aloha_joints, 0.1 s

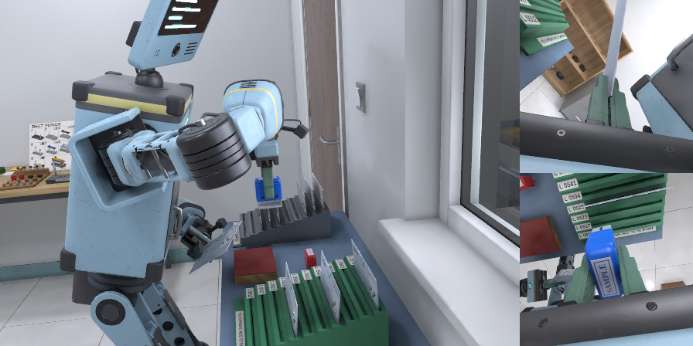R joints 120 58 -87 134 107 -95 -104, 318 -224 337, 0 2 -100, 2 -100 -2, 26. L joints -4 38 -52 118 -52 32 -79, 127 -15 99, 7 -99 7, -72 0 70, 0. Torso joints 488. Base. Camera 260 -1280 681, 4 96 -27, 99 -6 -8
[-0.069, 0.672, -0.902, 2.066, -0.900, 0.554, -1.384, 0.00, 2.096, 1.015, -1.518, 2.344, 1.874, -1.651, -1.815, 0.24, 0.488, 0.000, 0.000, 0.000]

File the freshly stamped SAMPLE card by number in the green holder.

[0.102, 0.693, -1.039, 2.107, -1.076, 0.471, -1.258, 0.00, 2.132, 1.105, -1.476, 2.307, 1.928, -1.729, -1.902, 0.00, 0.488, 0.000, 0.000, 0.000]
